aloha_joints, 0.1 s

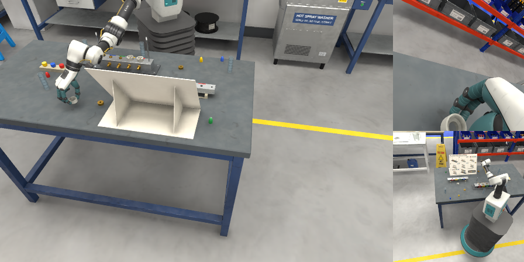R joints 58 44 44 3 -74 40, 512 -724 889, 0 -1 -100, 34 -94 1, 27, tips 15 24 124, 24 67 125, 6 66 125, -10 42 57, -22 41 52. Torso joints 258. Base. Camera 1625 -722 1663, -60 36 -71, 50 87 1
[1.009, 0.775, 0.772, 0.048, -1.289, 0.699, 0.28, 0.015, 0.024, 0.124, 0.024, 0.067, 0.125, 0.006, 0.066, 0.125, -0.010, 0.042, 0.057, -0.022, 0.041, 0.052, 0.258, 0.000, 0.000, 0.000]

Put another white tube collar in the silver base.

[1.005, 0.764, 0.848, 0.019, -1.380, 0.752, 0.13, 0.017, 0.041, 0.120, 0.023, 0.057, 0.123, 0.006, 0.060, 0.122, -0.010, 0.042, 0.056, -0.021, 0.041, 0.052, 0.258, 0.000, 0.000, 0.000]
